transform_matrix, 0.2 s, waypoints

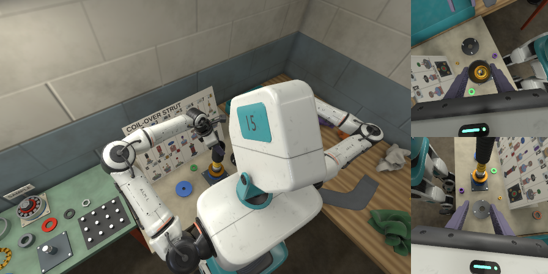R 357 -315 1031, 7 57 -82, 99 -12 0, 56. L 375 -97 1058, -9 -41 -91, -98 21 0, 58. Base. Camera -60 246 1856, 52 -31 -80, -50 -87 2
right matrix: 0.099 0.993 0.070 0.357 0.816 -0.121 0.565 -0.315 0.570 0.001 -0.822 1.031; gripper: 0.056
left matrix: -0.186 -0.979 -0.088 0.375 -0.887 0.206 -0.413 -0.097 0.422 0.002 -0.906 1.058; gripper: 0.058
base: 0.000 0.000 0.000

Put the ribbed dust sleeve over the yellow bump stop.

right matrix: 0.099 0.993 0.069 0.357 0.816 -0.121 0.566 -0.315 0.570 0.001 -0.822 1.031
left matrix: -0.185 -0.979 -0.085 0.375 -0.887 0.204 -0.414 -0.097 0.423 -0.001 -0.906 1.026; gripper: 0.048
